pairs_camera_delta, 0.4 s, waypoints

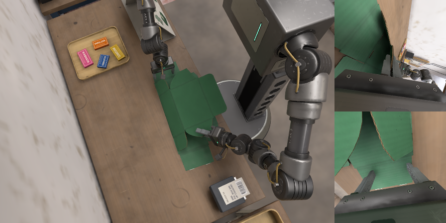R -19 -199 1474, 6 35 94, -95 30 -5, 88. L 148 92 1280, -78 -22 58, -41 -52 -75, 3. Base. Camera 1325, -6 -34 -94

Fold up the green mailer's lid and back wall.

R: position x=+0 y=+3 z=+14 rotation rx=+0.0 ry=+0.1 rz=+0.2 | L: position x=+2 y=+1 z=+9 rotation rx=-0.5 ry=+2.3 rz=+0.6 grip=+1 | base forward=+0 left=+0 turn_left=+0.0
